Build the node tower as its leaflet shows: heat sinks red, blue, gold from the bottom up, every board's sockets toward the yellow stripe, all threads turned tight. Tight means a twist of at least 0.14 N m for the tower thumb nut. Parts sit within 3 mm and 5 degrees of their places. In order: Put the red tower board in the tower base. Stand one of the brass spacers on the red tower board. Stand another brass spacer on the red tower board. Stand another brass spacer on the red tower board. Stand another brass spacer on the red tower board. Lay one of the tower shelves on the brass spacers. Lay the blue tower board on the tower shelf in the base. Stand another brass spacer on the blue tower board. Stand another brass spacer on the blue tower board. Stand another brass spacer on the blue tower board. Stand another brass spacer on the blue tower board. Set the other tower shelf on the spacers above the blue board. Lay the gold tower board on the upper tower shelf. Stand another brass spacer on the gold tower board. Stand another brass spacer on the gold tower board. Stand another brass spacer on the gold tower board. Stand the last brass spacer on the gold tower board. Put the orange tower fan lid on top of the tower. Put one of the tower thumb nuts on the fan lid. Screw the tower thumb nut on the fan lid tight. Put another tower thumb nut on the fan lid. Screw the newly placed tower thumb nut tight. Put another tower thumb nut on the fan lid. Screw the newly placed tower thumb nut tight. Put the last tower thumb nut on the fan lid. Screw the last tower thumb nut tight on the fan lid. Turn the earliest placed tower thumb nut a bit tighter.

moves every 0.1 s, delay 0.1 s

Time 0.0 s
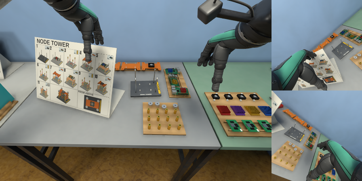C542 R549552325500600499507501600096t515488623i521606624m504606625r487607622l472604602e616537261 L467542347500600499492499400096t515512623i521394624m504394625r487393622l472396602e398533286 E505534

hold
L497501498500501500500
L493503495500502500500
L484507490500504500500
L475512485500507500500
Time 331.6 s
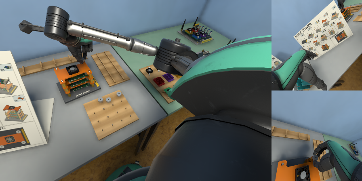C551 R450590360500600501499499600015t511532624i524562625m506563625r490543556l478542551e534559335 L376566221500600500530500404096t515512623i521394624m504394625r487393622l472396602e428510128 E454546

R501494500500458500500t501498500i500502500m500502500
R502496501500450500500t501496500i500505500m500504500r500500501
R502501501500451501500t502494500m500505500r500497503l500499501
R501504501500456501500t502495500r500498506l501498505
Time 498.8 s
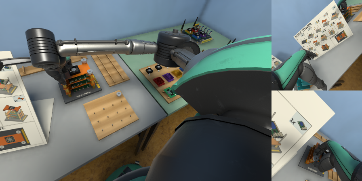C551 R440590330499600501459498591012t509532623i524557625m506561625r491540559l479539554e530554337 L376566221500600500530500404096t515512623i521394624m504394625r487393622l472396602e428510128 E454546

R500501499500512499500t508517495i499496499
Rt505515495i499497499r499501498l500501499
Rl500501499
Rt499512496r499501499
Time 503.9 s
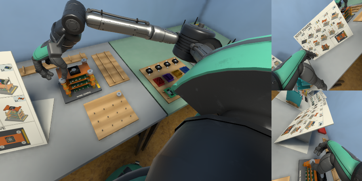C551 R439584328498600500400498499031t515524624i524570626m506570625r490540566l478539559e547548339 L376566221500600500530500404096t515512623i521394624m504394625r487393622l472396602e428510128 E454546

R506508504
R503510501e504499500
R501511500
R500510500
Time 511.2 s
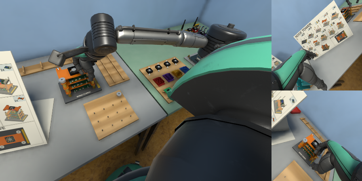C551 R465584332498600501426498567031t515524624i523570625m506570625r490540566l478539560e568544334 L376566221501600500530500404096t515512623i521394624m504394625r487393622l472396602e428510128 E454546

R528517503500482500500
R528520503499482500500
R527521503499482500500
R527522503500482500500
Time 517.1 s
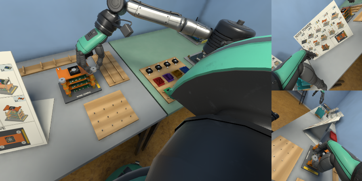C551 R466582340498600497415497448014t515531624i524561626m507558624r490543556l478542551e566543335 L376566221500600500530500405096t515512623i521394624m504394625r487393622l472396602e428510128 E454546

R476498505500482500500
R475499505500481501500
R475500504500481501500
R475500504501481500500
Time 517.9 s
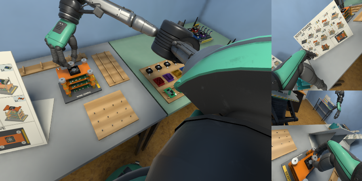C551 R445581344499600496456496410014t516531624i524561626m507558624r490543556l478542551e528547339 L376566221500600500530500404096t515512623i521394624m504394625r487393622l472396602e428510128 E454546

R476500504501482500500t501508498i499493498m499498499
R477501504501483500500t501509497
R480502503500485501500t501510497i499492498m500497499
R488506502500490500500
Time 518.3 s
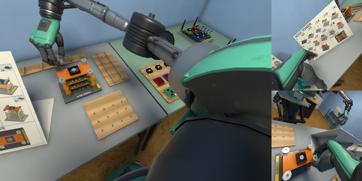C551 R434581346500600496482496402014t515531624i524561626m506558624r490543556l478542551e506542332 L376566221500600500530500405096t515512623i521394624m504394625r487393622l472396602e428510128 E454546

R495509501501495500500i499492497
R499506501t501507498i499494498m500498499
hold
hold
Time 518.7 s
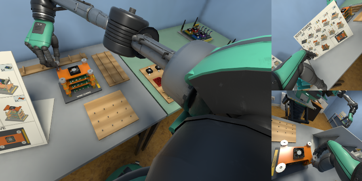C551 R431584346500600496492496400014t515531624i524560626m507558625r490543556l478542551e497539327 L376566221500600500530500404096t515512623i521394624m504394625r487393622l472396602e428510128 E454546

R500500500l501500501
R500501500
R499503501
R497505501
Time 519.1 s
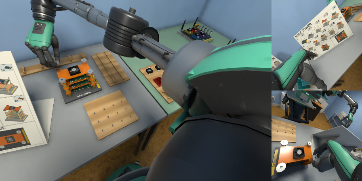C551 R431584346500600497492497400014t515530624i524560626m507558624r490543556l478542551e497539327 L376566221500600500530500404096t515512623i521394624m504394625r487393622l472396602e428510128 E454546

R497506500
R498506500
hold
R499501500
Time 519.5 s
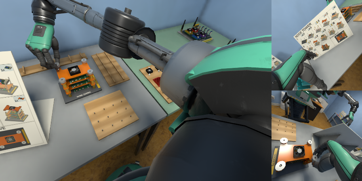C551 R430587347500600497491497400014t515530624i524560626m507558624r490543556l478542551e495539325 L376566221500600500530500404096t515512623i521394624m504394625r487393622l472396602e428510128 E454546

hold
R500499500
hold
hold
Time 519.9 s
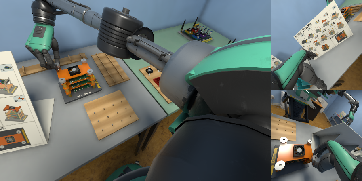C551 R430587347500600497491497400014t515530624i524560626m507558624r490543556l478542551e494538325 L376566221500600500530500404096t515512623i521394624m504394625r487393622l472396602e428510128 E454546

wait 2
R500499501
hold
Rt502507498
hold
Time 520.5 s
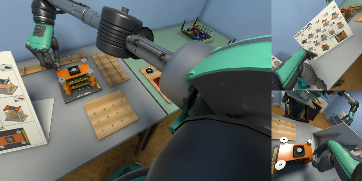C551 R430587347500600497491497400014t515530624i524560626m507558624r490543556l478542551e493538324 L376566221500600500530500404096t515512623i521394624m504394625r487393622l472396602e428510128 E454546

R500501499
R501504499
R501506499
R501507500
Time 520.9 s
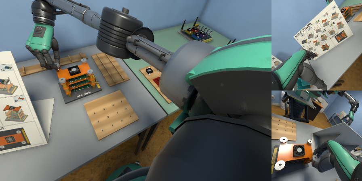C551 R430587347500600497491497400014t516530624i524560626m507558624r490543556l478542551e494539325 L376566221500600500530500404096t515512623i521394624m504394625r487393622l472396602e428510128 E454546

R500505500
hold
hold
R501500501500511500500t502510498i498493498
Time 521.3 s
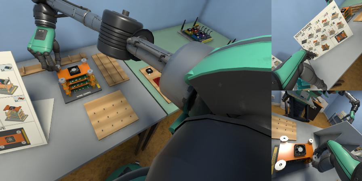C551 R430589347500600497491497400014t516530624i524560626m507558624r490543556l478542551e494539325 L376566221500600500530500405096t515512623i521394624m504394625r487393622l472396602e428510128 E454546

R502500502501522500500t502512497m500498499e541516525
R503500502501530500500t502511497
R503500502501540500500i499492497m499497499
R502500501500549500500i499491497
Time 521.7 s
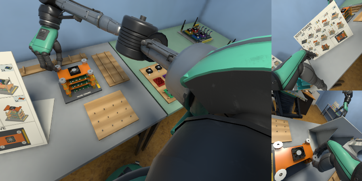C551 R430589347500600498466498406014t515531624i523561626m507559624r490543556l478542551e507545332 L376566221500600500530500404096t515512623i521394624m504394625r487393622l472396602e428510128 E454546

R502500501500552500500e560510515
R502500501500552500500
R502500500500551501500
R501500499500551501500
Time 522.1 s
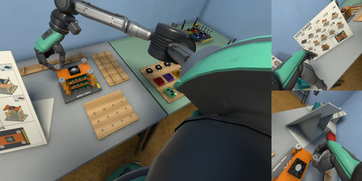C551 R430589347500600499412499453013t515532624i524561626m506559625r490543556l478542551e530549338 L376566221501600500530500404096t515512623i521394624m504394625r487393622l472396602e428510128 E454546

R501500499500550501500e520503500
R500500499500549501500
R500500499500546500500
R499500499501540500500
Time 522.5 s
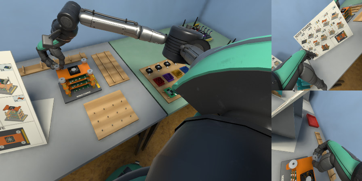C551 R431589347499600500403499523013t515531624i524561626m506558625r490543556l478542551e539550339 L376566221500600500530500404096t515512623i521394624m504394625r487393622l472396602e428510128 E454546

R499500499501524500500
R499500499500509501500
R499500499500502500500
hold
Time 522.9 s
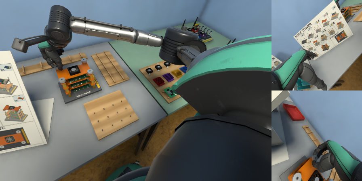C551 R430589346498600500418498557013t514531624i524560626m506558624r490543556l478542551e537551339 L376566221500600500530500404096t515512623i521394624m504394625r487393622l472396602e428510128 E454546

hold
R500499499t503508498i499494498
R500499498500497500500t501503500i500498500m500499500
R500498498500483500500t500499500i500501500m500501500
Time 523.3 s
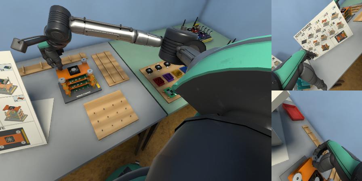C551 R430589346499600501418499558013t514531624i524560626m506558624r490543556l478542551e536551338 L376566221500600500530500404096t515512623i521394624m504394625r487393622l472396602e428510128 E454546

R500497498500469500500t500499500i500501500m500501500
R501496499499459500500t500498500i500501500m500502500
R502496501499453500500t500497500i500502500m500502500
R501496501500450501500t500494500i500507500m500507500r500499501l500499501
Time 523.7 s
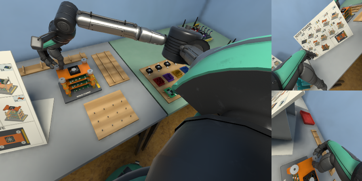C551 R431589346499600500402499522017t514529624i524562626m506561625r490543556l478542551e539550339 L376566221500600500530500404096t515512623i521394624m504394625r487393622l472396602e428510128 E454546

R500497501500448501500t501496500i499508499m500508499r500499502l500498504
R500498501500448500500t501499500i499505499m501507500r500498506l500499503
R499500500499448500500m501503500r500499504l501498503
R499502500499447500500r500497504l501499504
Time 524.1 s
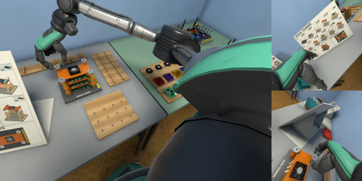C551 R431587347499600499409499458029t514524624i524569625m506568625r490542558l478540554e530550338 L376566221500600500530500404096t515512623i521394624m504394625r487393622l472396602e428510128 E454546

R499503500500448501500m500499500r500498503l501499504
R499503499500455501500r500499503
R500503499500462500500
R501502499501474499500r500501502l500500501
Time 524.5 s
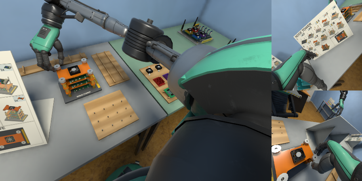C551 R430588347499600497469496405029t515525624i523569625m506569625r490539564l479539558e506545331 L376566221500600500530500405096t515512623i521394624m504394625r487393622l472396602e428510128 E454546

R501501500501488499500
R501500501501497499500
hold
Ri500501500
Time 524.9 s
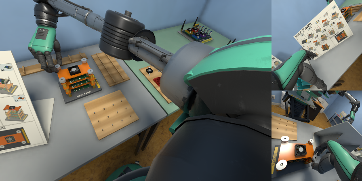C551 R430589347500600497492497400029t515525624i523569625m506569625r490540565l479539559e495540325 L376566221500600500530500404096t515512623i521394624m504394625r487393622l472396602e428510128 E454546

Rt500504500i500496500m500496500
hold
R500500501t500504500m500496500
R500500501500501500500t500504500i500496500m500496500
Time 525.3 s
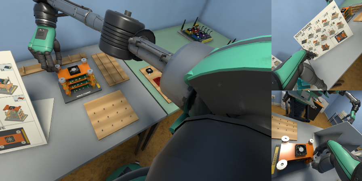C551 R430589347500600497492497400023t515528624i523567625m506566625r490540566l479539559e495540325 L376566221500600500530500404096t515512623i521394624m504394625r487393622l472396602e428510128 E454546

R500500501501510500500i500496500
R501500501501523500500t500499500i500501500m500500501e539516523
R502500501500534500500t500504499i500499500m500499500l500500499
R502499500500544500500t501508498i500497499m500497498r500500497l501500498
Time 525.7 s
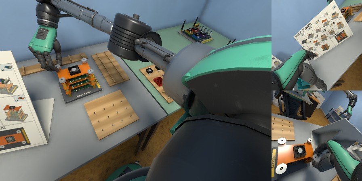C551 R430589347500600498476498403018t515531624i524564625m506563625r490540566l479539559e502543330 L376566221501600500530500404096t515512623i521394624m504394625r487393622l472396602e428510128 E454546

R502500500500550500500t501510497i499495498m500495497l501501497
R501499499500552501500m500496498r500500497e560511513
R501499499500552501500t502508498i499494499m500495499r500500497l501500497
R501499499500551501500r500500497l500500498
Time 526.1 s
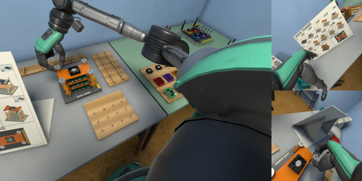C551 R431590347500600499420499440014t514534623i523564625m506562624r490540563l479540557e526551337 L376566221501600500530500404096t515512623i521394624m504394625r487393622l472396602e428510128 E454546

R500499499500550501500r500500497l500500498
R499499498500550501500r500500497l500500498e517504500
R499499498500549501500
R499499499500545501500t502507498i500497499m499497499r500501498l500501498
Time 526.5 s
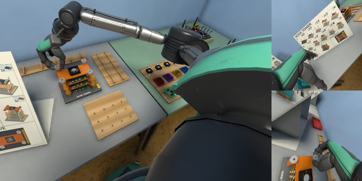C551 R431590346499600500400499509014t514533624i523563625m507561625r490540559l479540554e539551339 L376566221500600500530500404096t515512623i521394624m504394625r487393622l472396602e428510128 E454546

R498499499500536500500t503506498i500498499
R498499500500521500500m500498499
Rm500499499r499501499l500501499
Rt503509498
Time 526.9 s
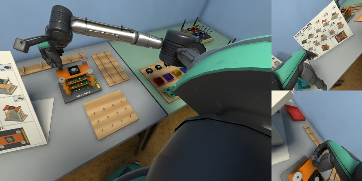C551 R431589346498600501418498557015t514531624i524562625m506560625r491541557l479540552e537553338 L376566221500600500530500404096t515512623i521394624m504394625r487393622l472396602e428510128 E454546

Rt503512497i499498500m500498499r499501499l500501499
R499499500500495499500t502508499i500499500m500499500r500501500
R500498500500481499500t500501500r501500500
R500497500499466499500t500499500i500500499m500501500l500499501
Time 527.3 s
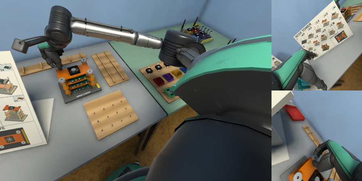C551 R431589346498600501417498555015t514532624i523562625m506561625r490542556l478542551e537552338 L376566221500600500530500404096t515512623i521394624m504394625r487393622l472396602e428510128 E454546

R500496501499456499500t500498500i500501500m500502500r500499500
R501496501499452500500t500497500i500502500m500502500
R501497501499450501500t500497499i500503500m500502499
R500498501500449501500m500503500
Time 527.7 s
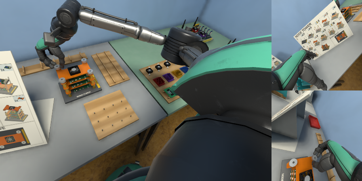C551 R431588346499600499400499500019t514529624i524564625m506563625r490541557l478541552e538551338 L376566221500600500530500404096t515512623i521394624m504394625r487393622l472396602e428510128 E454546

R500499501500448501500t500498500m500503500r500500501
R500501501499448500500i500501500m500503500r500499502l501499503
R499502500500448500500i500502501m500502501r500499506
R499502499500449500500m500502501r500500504
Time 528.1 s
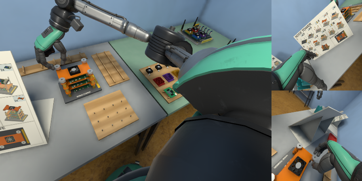C551 R431588347499600498427498432024t514527624i524566625m506566625r490541558l478540553e523550337 L376566221500600500530500404096t515512623i521394624m504394625r487393622l472396602e428510128 E454546

R499503499500456500500t501499500r500500503l500500502
R499503499500464500500r500500502
R500502500501476499500r500500502l500500502
R501500500r500500502
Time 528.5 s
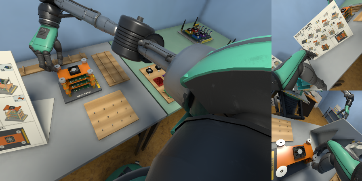C551 R430589347499600496483496402027t515526624i524568626m506568626r490540562l478540556e499542328 L376566221500600500530500405096t515512623i521394624m504394625r487393622l472396602e428510128 E454546

R501500500501498499500r500500502l500500502
Rr500500502
R501500501l500500502
Ri500498500m500498500l501499502
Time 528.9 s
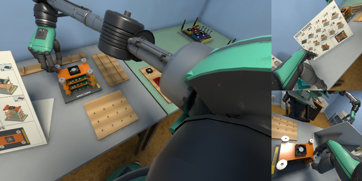C551 R430589347500600497492497400027t515526624i524568626m506568626r490540565l478540558e494540325 L376566221500600500530500404096t515512623i521394624m504394625r487393622l472396602e428510128 E454546

Rt500504500i500494500m500495500
Rm500494500
hold
R500500500500501500500t500504501
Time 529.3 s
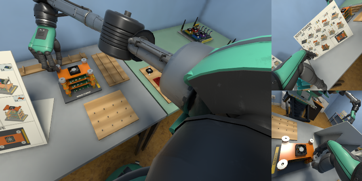C551 R431589347500600497492497400020t515528624i524563626m506564626r490540566l479539560e495540325 L376566221500600500530500404096t515512623i521394624m504394625r487393622l472396602e428510128 E454546

R500500501500511500500t500502500i500497499m500498499
R500500501501524500500t500505498i499495498m500496498r500501498l500501498e540517523
R502500501501536500500t501507497m500496498r500500497l501500497
R502499501500545501500t500504499l501500497
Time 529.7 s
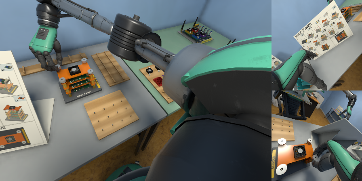C551 R430589347500600498475498403016t515531624i524562625m506562625r490540565l479539559e503544330 L376566221501600500530500404096t515512623i521394624m504394625r487393622l472396602e428510128 E454546

R502499501500551501500t501505499i499495499m500496499r500500497l501500497
R501499500500553500500t501506498i499494498m500495498r500500497
R501499500500552501500l500500498e549503508
R501499500500551501500r500500497l500500498
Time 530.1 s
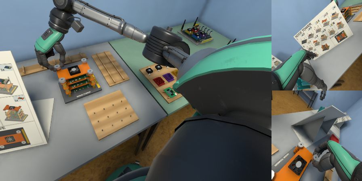C551 R431589347500600499419499442014t515533623i524562625m506562625r491540561l479539556e527552337 L376566221501600500530500404096t515512623i521394624m504394625r487393622l472396602e428510128 E454546

R500499500500550501500l500500498
R500499500500550501500r499501497l500501498
R500499500501548501500l500501498
R499498500501544501500i499495499
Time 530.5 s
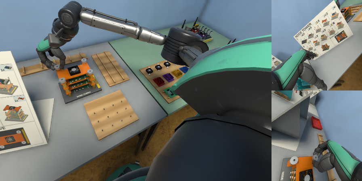C551 R431590346499600499401499512014t515532623i524561625m506561625r490540558l479540553e539551339 L376566221501600500530500404096t515512623i521394624m504394625r487393622l472396602e428510128 E454546

R499498500500535501500r500501499l500501499
R499498500500519500500t501507498
hold
Rt502508498r500501499l500501499
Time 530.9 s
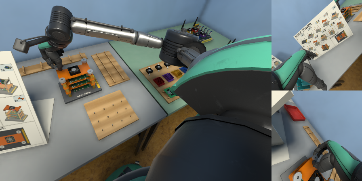C551 R431590346498600500418499557014t515531623i524560625m506560625r490541557l478541552e537552338 L376566221501600500530500404096t515512623i521394624m504394625r487393622l472396602e428510128 E454546

hold
R500498500500494500500t501505499i499498499m500498499
R501497500500480500500t500501500i500499500m500499500r500500501l500499501
R501496501500465500500t500499500i500501500m500501500r500499501
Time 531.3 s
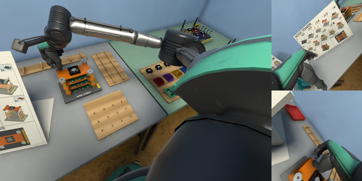C551 R431589346499600501416499554014t515531623i524560625m506560625r490542556l478542551e537552338 L376566221500600500530500404096t515512623i521394624m504394625r487393622l472396602e428510128 E454546

R501495501500456500500t499499500i500501500m500502500
R501496501499452500500t499498500i500502500m500502500
R501497501499450500500t500498500i500502500m500503500
R501499501499448500500t500498500i500502500m500503500
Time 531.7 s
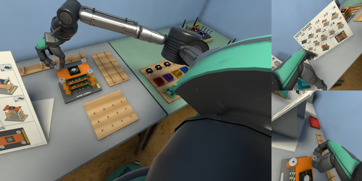C551 R431588347499600500400499499018t515530624i524563626m506562625r490541557l478541552e538551339 L376566221500600500530500405096t515512623i521394624m504394625r487393622l472396602e428510128 E454546

R500500500499447501500i500501499
R499502500499448501500
R499503500500448500500i500501500m500502500r500500501
R499503499500450500500t500499500i500502500r500500502l501499502
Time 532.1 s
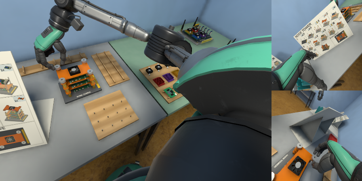C551 R431588347499600498428498430022t515528624i524565625m506565625r490541557l478541552e522550337 L376566221500600500530500404096t515512623i521394624m504394625r487393622l472396602e428510128 E454546

R499503499500457500500
R500503500500465500500m500501500r500498503l501499504
R501501500501478499500t500499500i499501500r500498503l500499504
R501500500501491499500m500501500r500498503
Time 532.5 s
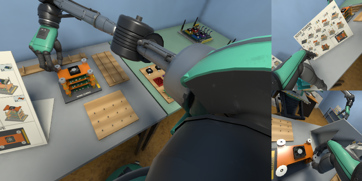C551 R430589347499600496484496401025t515527624i524567625m506567625r490540559l479540554e499542328 L376566221500600500530500405096t515512623i521394624m504394625r487393622l472396602e428510128 E454546

Rt500499501r500500502l500500503
Rr500500502
hold
Rr500500502l501500501
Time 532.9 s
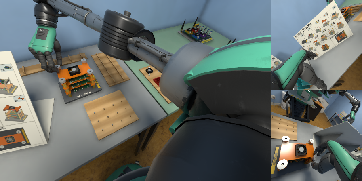C551 R430589347500600497492497400027t514526624i523568625m506568625r490539563l478539558e494540325 L376566221500600500530500404096t515512623i521394624m504394625r487393622l472396602e428510128 E454546

Rt501505500i500497500m500496500r500501503
Rt501506500
Ri500497501m500496501
R500500500500501500500i500497500m500496500
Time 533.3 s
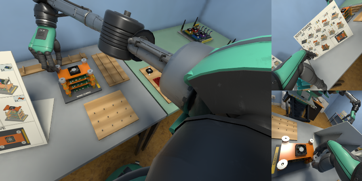C551 R430589347500600497492497400021t515530625i523565625m506565625r490540566l479539559e494540325 L376566221500600500530500404096t515512623i521394624m504394625r487393622l472396602e428510128 E454546

R499500500500506500500i500501500m500500499
R500500500501518500500t500506498i500499499m500499498r500501499l500500499e532513519
R501500501501531500500t500508498m500498499r500500497l500500497
R503500500500542500500t500506498m500498500
